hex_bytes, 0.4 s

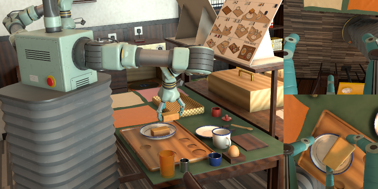R 80 603 1632, -5 94 34, 34 34 -88, 82, tips 0 -49 147, 44 21 147, -45 21 147. L -404 342 2017, 0 100 0, 79 0 -61, 142, tips 0 82 147, 71 -41 147, -71 -41 147. Base. Camera 702, -2 30 95, 100 6 0

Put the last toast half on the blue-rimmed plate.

6587178917FC7F67FE8708008008008008008008008008008007FC801800800800000800800800800800800800800800800800800
